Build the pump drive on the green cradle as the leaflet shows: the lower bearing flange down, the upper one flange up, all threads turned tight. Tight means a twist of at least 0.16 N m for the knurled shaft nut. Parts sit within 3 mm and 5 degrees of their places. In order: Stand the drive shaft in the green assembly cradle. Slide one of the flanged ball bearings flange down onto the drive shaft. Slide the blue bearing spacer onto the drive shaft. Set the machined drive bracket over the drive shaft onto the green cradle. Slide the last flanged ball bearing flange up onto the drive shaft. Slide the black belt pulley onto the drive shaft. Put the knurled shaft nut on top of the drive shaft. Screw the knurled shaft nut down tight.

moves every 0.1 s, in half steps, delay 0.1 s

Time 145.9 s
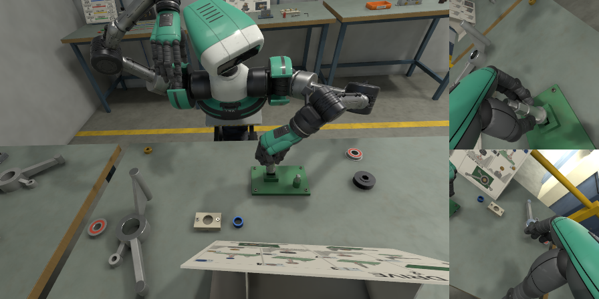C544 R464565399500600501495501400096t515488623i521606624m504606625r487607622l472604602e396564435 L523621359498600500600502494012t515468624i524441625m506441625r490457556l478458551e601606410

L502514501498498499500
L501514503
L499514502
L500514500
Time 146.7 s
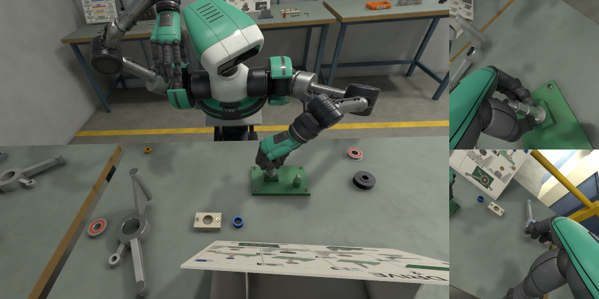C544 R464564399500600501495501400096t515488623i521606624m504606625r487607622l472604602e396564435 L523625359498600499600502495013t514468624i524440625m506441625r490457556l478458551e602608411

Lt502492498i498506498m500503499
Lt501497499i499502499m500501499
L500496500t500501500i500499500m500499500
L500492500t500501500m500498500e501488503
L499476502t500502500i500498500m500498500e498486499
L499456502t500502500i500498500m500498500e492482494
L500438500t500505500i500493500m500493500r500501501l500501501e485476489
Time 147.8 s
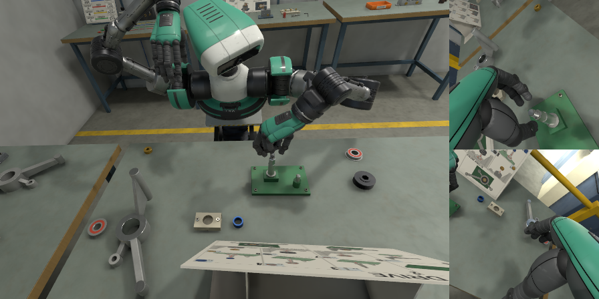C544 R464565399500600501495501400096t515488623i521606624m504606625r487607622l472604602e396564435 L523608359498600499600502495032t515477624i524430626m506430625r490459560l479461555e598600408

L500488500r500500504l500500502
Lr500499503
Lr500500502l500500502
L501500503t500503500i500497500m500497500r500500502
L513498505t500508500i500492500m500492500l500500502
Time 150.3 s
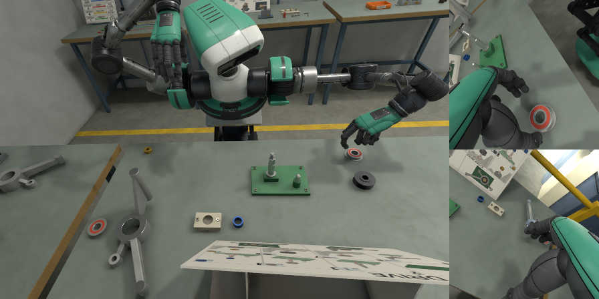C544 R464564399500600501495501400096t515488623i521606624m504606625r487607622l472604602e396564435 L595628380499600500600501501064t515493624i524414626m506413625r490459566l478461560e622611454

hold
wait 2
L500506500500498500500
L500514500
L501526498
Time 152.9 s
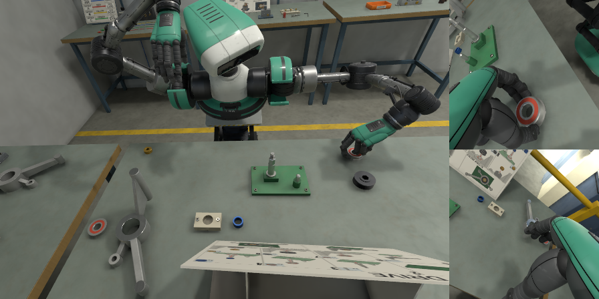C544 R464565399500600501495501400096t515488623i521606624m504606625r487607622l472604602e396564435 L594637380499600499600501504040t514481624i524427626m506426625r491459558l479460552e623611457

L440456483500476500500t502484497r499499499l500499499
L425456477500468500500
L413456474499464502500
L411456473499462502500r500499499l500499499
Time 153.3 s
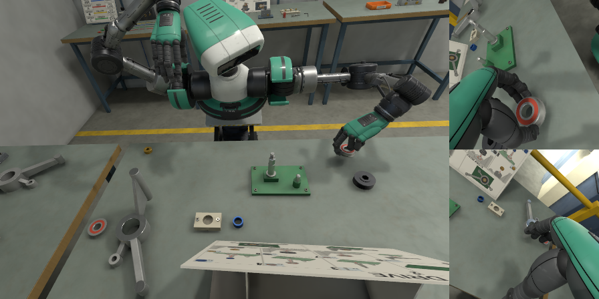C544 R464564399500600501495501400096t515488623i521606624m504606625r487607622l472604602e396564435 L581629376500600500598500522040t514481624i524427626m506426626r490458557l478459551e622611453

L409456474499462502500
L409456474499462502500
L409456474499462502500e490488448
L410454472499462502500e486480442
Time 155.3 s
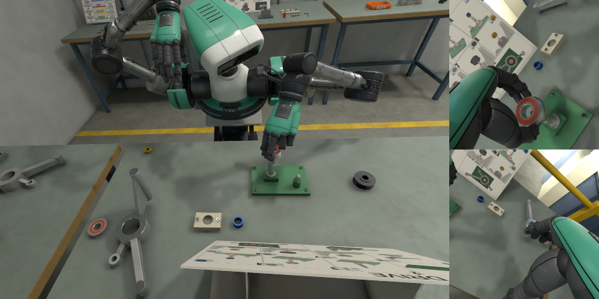C544 R464565399500600501495501400096t515488623i521606624m504606625r487607622l472604602e396564435 L523610359499600499548501588040t514481624i524427626m506426626r490457556l478458550e604599415

L499530502
L499530502
L499534502
L500536500
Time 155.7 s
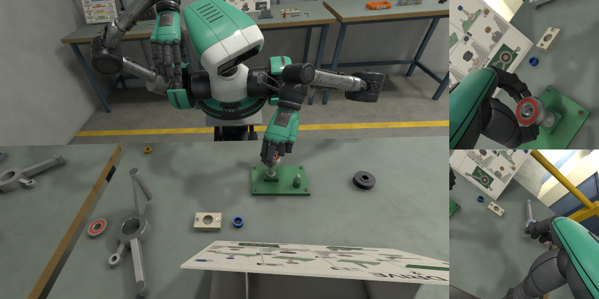C544 R464564399500600501495501400096t515488623i521606624m504606625r487607622l472604602e396564435 L523617359499600499548501587040t514481624i524427626m506426626r490457556l478458550e606601417

L500538500
L500538500
L499540502
L500540500
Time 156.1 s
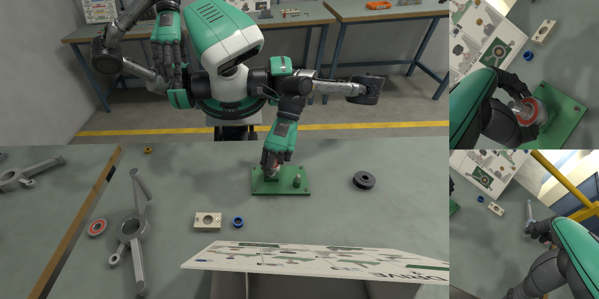C544 R464564399500600501495501400096t515488623i521606624m504606625r487607622l472604602e396564435 L523625359499600499548501587040t514481624i524427626m506426626r490457556l478458550e608604418

L500536500
L500526500
hold
L499502502
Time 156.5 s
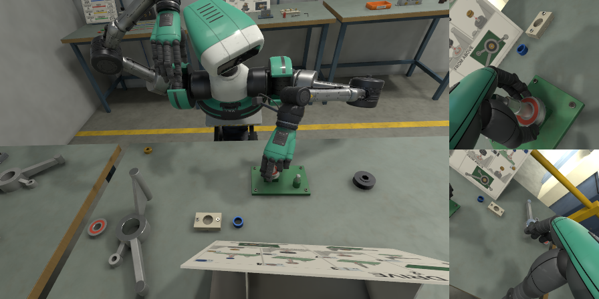C544 R464564399500600501495501400096t515488623i521606624m504606625r487607622l472604602e396564435 L523631359499600499548501587040t514481624i524427626m506426626r490457556l478458550e609606419

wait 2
Lt501492499i500504499m500504499
L500498500t500501500i500501500m500501500
Li500499500m500499500
L500494500t500501500i500498500m500498500
L501480503t500501500i500498500m500497500
L501462503t500502500i500497500m500497500
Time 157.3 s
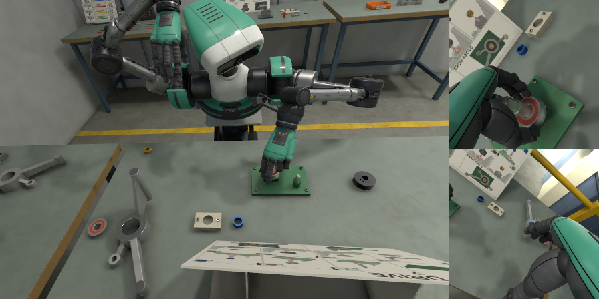C544 R464565399500600501495501400096t515488623i521606624m504606625r487607622l472604602e396564435 L523630360499600499548501587044t514483625i524425626m506424626r490457556l478458550e608606419

L500444500t500508500i499492500m500492500r500500503l500501503
L500434500t501506500r500501504e489472491
L499430502r500502507l501502506
L499432502l500501503
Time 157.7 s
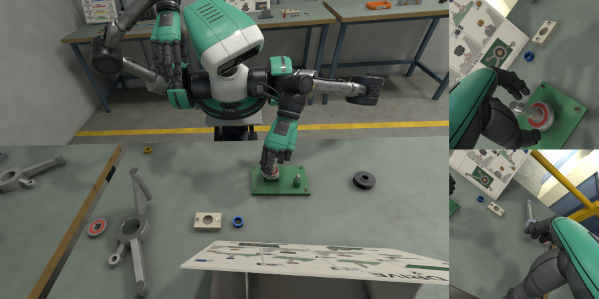C544 R464565399500600501495501400096t515488623i521606624m504606625r487607622l472604602e396564435 L523618360499600499548501587058t515489625i523417626m506417626r490458559l478459553e606601417

L500438500r500499503l501502503
L500452500r500500502l501501503
L500472500r500500502
hold
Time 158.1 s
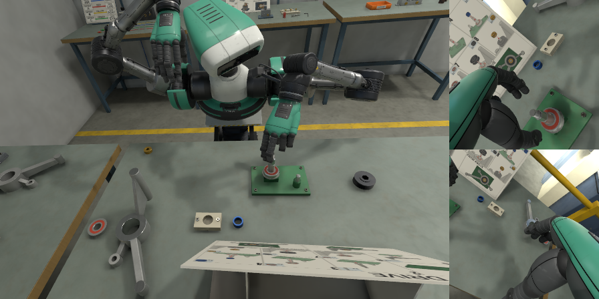C544 R464564399500600501495501400096t515488623i521606624m504606625r487607622l472604602e396564435 L523607360499600499548501587059t515490624i523416626m506416626r490459564l479461558e604597415

Lr500501501l500500501
hold
L499500502
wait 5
Ri501500500r500492501l500499501
Ri502500500m501500500r500462496l502480507
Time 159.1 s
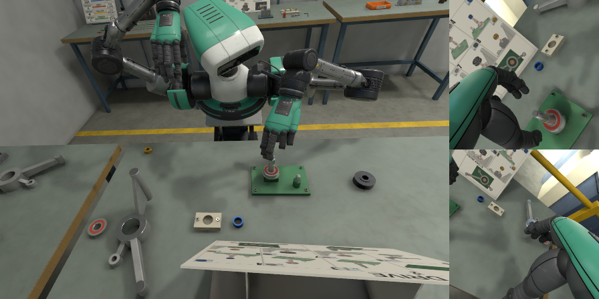C544 R464564399500600501495501400096t515488623i521606624m504606625r487606622l472604602e396564435 L523607360499600499548501587059t515490624i523416626m506416626r490460566l479461559e604597415

Ri502500500m502500500r502437471l505448498
Rm502500500r502448450l507438471
Rr502475452l505460452
Rr501496474l502488464
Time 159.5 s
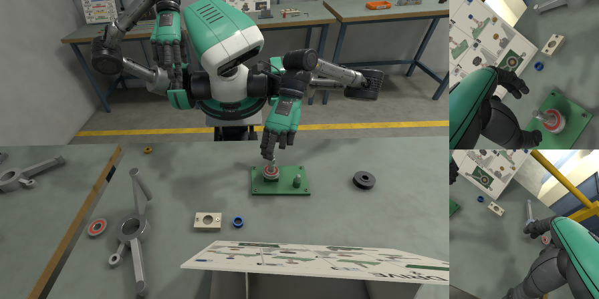C544 R464564399500600501495501400096t515488623i523606624m506606625r489541582l478542588e396564435 L523607360499600499548501587059t515490624i523416626m506416626r490460566l479461559e604597415

Rl500501483
hold
R498504495500502500500t500502501i500497501m500499500r500500499l500500497 L494500493t500495500i500504500m500505500
R492510483499506502500t500506502i500495502m500497501r500501498l500500498 L484498482
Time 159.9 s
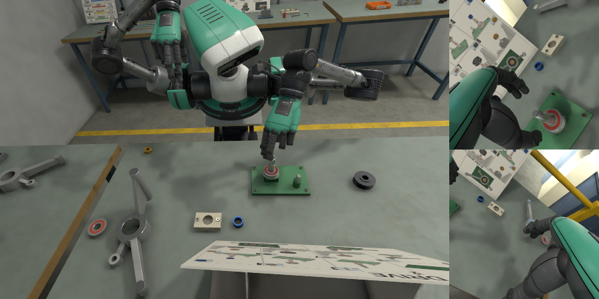C544 R464565399500600501495501400096t515488623i523605624m506606625r490540567l478539561e396564435 L523607360499600499548501588059t515490624i523417626m506416626r490460566l479461559e603597414

R483522463499514502500t500501500i500498501m500499500r500501499l500500499 L471500461i500504500m500505500
R473536441501524503500t500501500m500498500 L458506441t500496500i500505500m500505500e457488462
R467546425500530504500t500499500 L448522428t499500500i500501500m500501500
R463550419502534505500 L443540424t500495499i500503499m500503499
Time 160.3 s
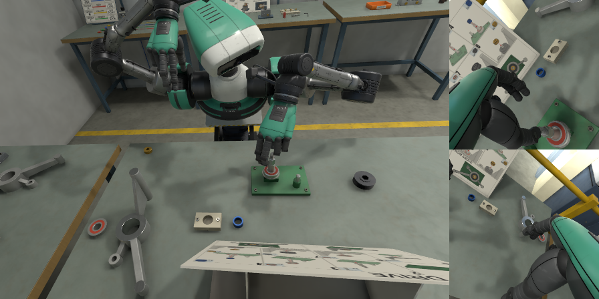C544 R460570390499600501482501402096t515491624i523603625m506604626r490541566l478539559e395567433 L516608350499600500548500587047t515484625i523423626m506423626r490460566l479461559e595596407

R462552416502534505500e502512481 L443554424t500499500m500501500
R462552415502534505500 L445560425t500498500i500503500m500502500
R462550415499534506500 L446560427t500494500i500504500m500504500r500500499l500499499
R462552415499534506500 L449560431500500500500t500499500i501500500m500500499r500500501l500499500
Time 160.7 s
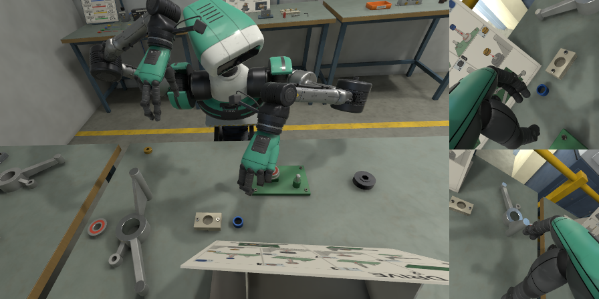C544 R452581373496600504459502409096t515491624i523603625m506603626r490541566l478539559e396570428 L505619335499600500549500587042t515482624i523425625m506425625r490460566l479461559e583599398

R462552415500534504500 L456550440t500501500i500499500m500499500r500500501l500500501
R462552415502536505500 L469534456i500498500
R462552415502536505500 L482520475
R462552415502534505500
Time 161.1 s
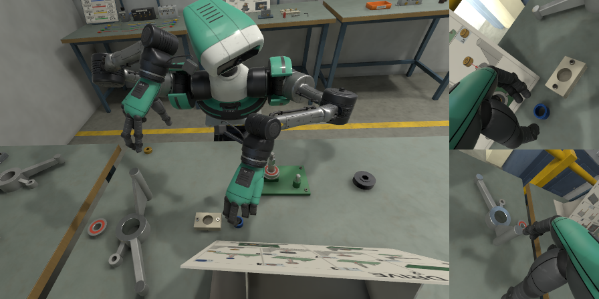C544 R444591355493600507438501422096t515491624i523603625m506603626r490541566l478539559e401573420 L496628324500600501549499587042t515482624i524425625m506425625r490460566l478461560e574602394

R462552415502534505500e540512463
R463554417503534503500e549502466
R463556417501532503500e552508465
R465558420500532504500 Le500494500
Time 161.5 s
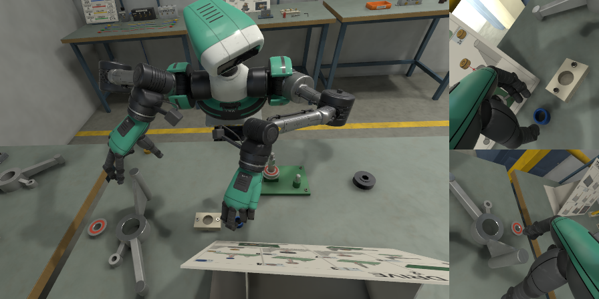C544 R437603338493599512421502439096t515491624i523603625m506603626r490541566l478539559e410575412 L496628323499600500549500587042t515482624i524425625m506425625r490460566l478461560e575602394

R466562422502530505500
R470562428503528503500
R475554442501524503500
R483538458499516502500
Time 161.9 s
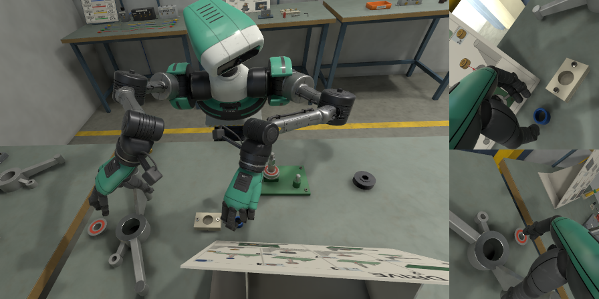C544 R430615322494598516410501457096t515491624i523603625m506603626r490541566l478539559e425583402 L496628323499600500548500587042t515482624i524425625m506425625r490460566l478461560e575601394

R490520476499510502500
R498508490
hold
hold
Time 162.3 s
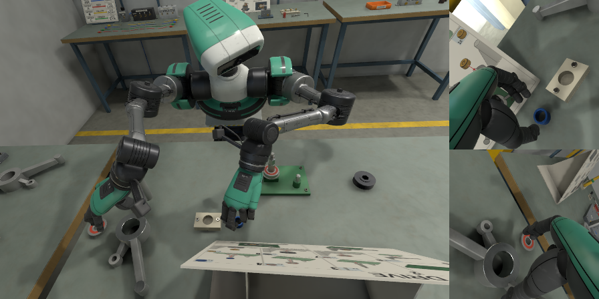C544 R428620318494598517407501463096t515491624i523603625m506603626r490541566l478539559e430587400 L496628323499600500548500587042t515482624i524425625m506425625r490460566l478461560e575601394

hold
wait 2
R500496500
hold
hold
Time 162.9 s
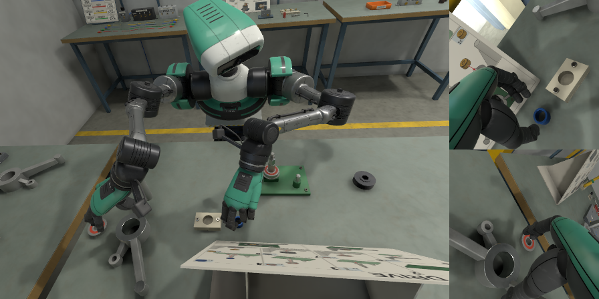C544 R428619318494598516407500463096t515491624i523603625m506603626r490541566l478539559e430587400 L496628323499600500548500587042t515482624i524425625m506425625r490460566l478461560e575601394

hold
L499506502
L499514502
L499528502
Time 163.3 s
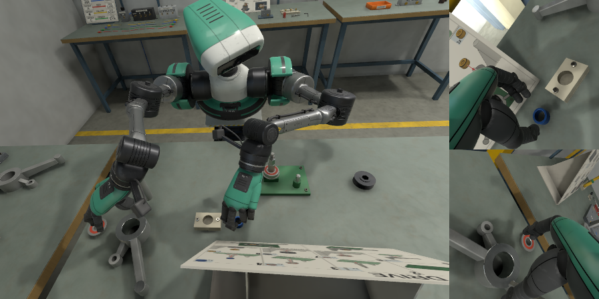C544 R428619318494598516407500463096t515491624i523603625m506603626r490541566l478539559e430587400 L496630323499600500549500587042t515482624i524425625m506425625r490460566l478461560e575602394

L500536500
L500540500
L500536500t500497500i500502500m500503500
L499526502t500491500i500508500m500509500
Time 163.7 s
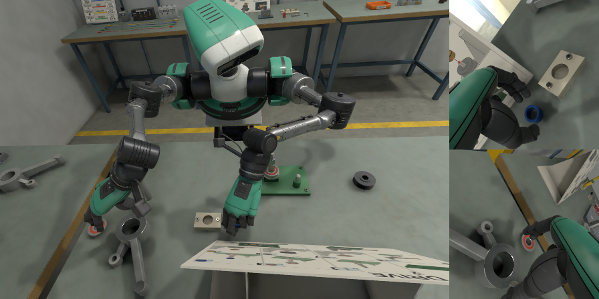C544 R428619318494598517407500463096t515491624i523603625m506603626r490541566l478539559e430587400 L496637323499600500549500587041t515481624i524425625m506425625r490460566l478461560e576606394

L501516503t500488500i500512500m500512500
Lt500489500i500512500m500512500
Lt500489500i500511500
Lt500499499i500500499m500501499
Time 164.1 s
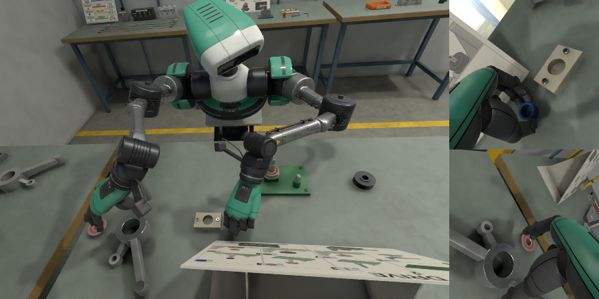C544 R428619318494598516407500463096t515491624i523603625m506603626r490541566l478539559e430587400 L496639323499600500548500587021t515473625i524436626m506436626r490460566l478461560e577607394

Lt501494498i499501499m500502498r500500498l501500498
Lt501489496i499503498m500504497r500500497l501500497
Lt501488497i499505499m500505498r500500497
Lt501488497i499506498m500507498r500500497l501500497
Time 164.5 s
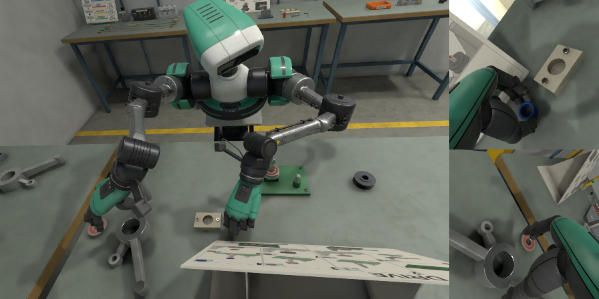C544 R428619318494598517407500463096t515491624i523603625m506603626r490541566l478539559e430587400 L496639323499600500548500587021t515471624i524435625m507436625r490460564l479461557e577607394

Lr500500497
Lr500500497l500500498
Lr500500497l500500498
hold
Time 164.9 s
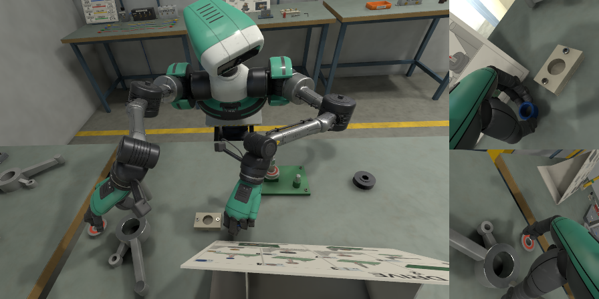C544 R428619318494598516407500463096t515491624i523603625m506603626r490541566l478539559e430587400 L496639323499600500548500587021t515471624i524436625m507436625r490460560l479461554e577607394

Lr500499497l500499498
L499492502
L502482505
L511464515r499499499l500499499e514480508
L524448530
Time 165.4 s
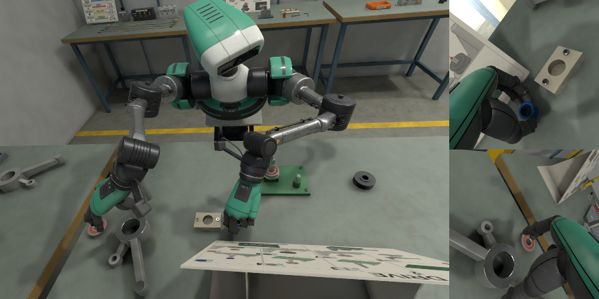C544 R428619318494598517407500463096t515491624i523603625m506603626r490541566l478539559e430587400 L496637324499600500549500587021t515472624i524436625m507436626r490459558l479460553e578605394

L536436548
L545430563498500499500r500499499l500499499
L551428569
L552426572
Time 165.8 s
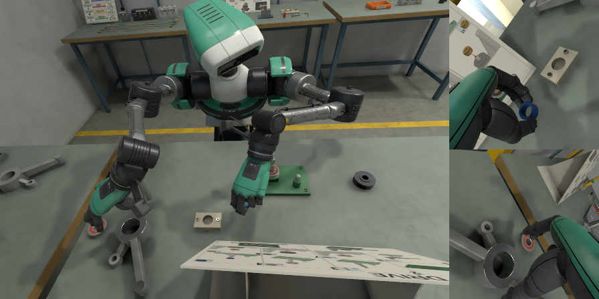C544 R428619318494598517407500463096t515491624i523603625m506603626r490541566l478539559e430587400 L504624334500600499548501588021t515472624i524436625m507436626r490458557l478459551e587600400

L552426572e548474540
L554432573e546476541
L554448573501500498500e548484544
L553468570
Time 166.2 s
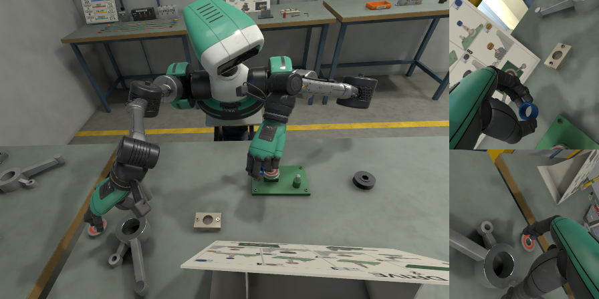C544 R428619318494598516407500463096t515491624i523603625m506603626r490541566l478539559e430587400 L515610349500600498548502588021t515472624i524436625m507436626r490458556l478458551e598596409

L542486555
L529496539
L515502521
hold
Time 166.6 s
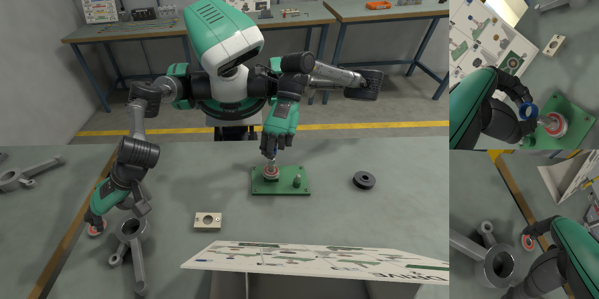C544 R428619318494598516407500463096t515491624i523603625m506603626r490541566l478539559e430587400 L523608359500600498548501588021t515472624i524436625m507436626r490458556l478458551e604597415

hold
hold
hold
hold
